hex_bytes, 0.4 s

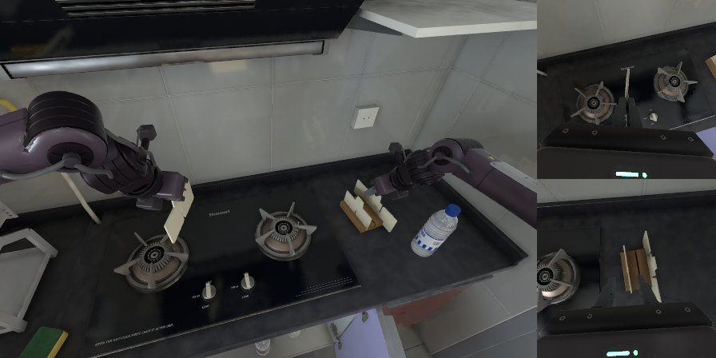R 339 557 522, -14 88 46, 96 1 28, 38. L -214 406 369, 5 87 50, 100 0 -10, 3. Base. Head 0 44. Camera 1524, 0 69 72, 100 0 0

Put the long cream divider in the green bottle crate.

914AFFA8F86B844734B0A800800800800800800FFF800800800800800
